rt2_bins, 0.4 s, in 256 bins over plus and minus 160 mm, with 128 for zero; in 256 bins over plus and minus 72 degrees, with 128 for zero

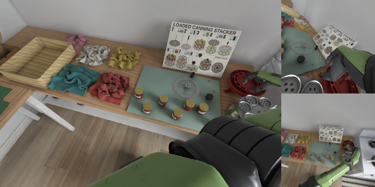R 239 -722 156, 20 10 -97, 98 0 20, 33, tips 15 23 124, 23 70 125, 6 71 125, -10 40 66. Base. Head -25 57. Camera 113 -30 710, 49 -23 -84, -42 -91 0

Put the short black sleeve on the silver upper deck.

0 181 125 99 127 119 100 167 128 128 128 128 128 128 128 128 128 128 128 128 128 128 128 128 128
